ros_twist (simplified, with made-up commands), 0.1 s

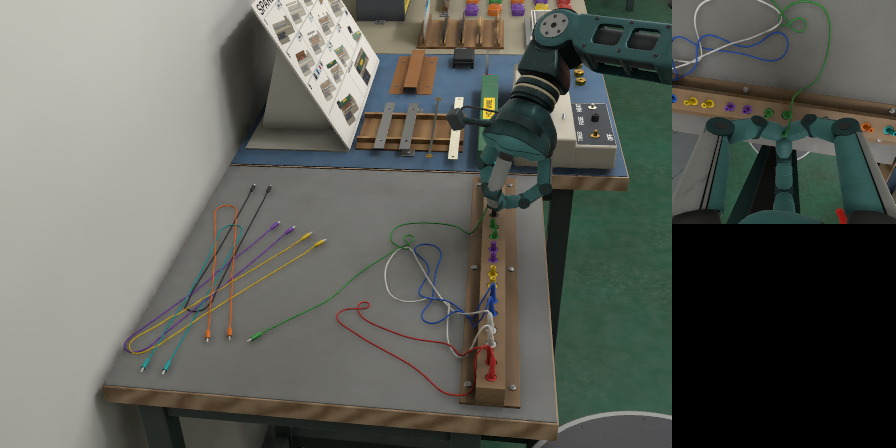R 311 -22 62, 19 9 -98, -38 -91 -16, 0, tips 0 -9 136, 8 5 135, -6 3 136. Base. Camera 349 978 677, 16 -83 -54, -99 -16 -6

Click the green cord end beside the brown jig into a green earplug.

twist: {linear: {x: 0.005, y: -0.001, z: 0.000}, angular: {x: -0.12, y: -0.14, z: 0.30}}
gripper: {position: 0.005}
thumb: {thumb_x: 0.000, thumb_y: 0.000, thumb_z: 0.000}
index: {index_x: 0.000, index_y: 0.000, index_z: 0.000}
middle: {middle_x: 0.000, middle_y: 0.000, middle_z: 0.000}
cmd_vel: {linear: {x: 0.000, y: 0.000}, angular: {z: 0.00}}
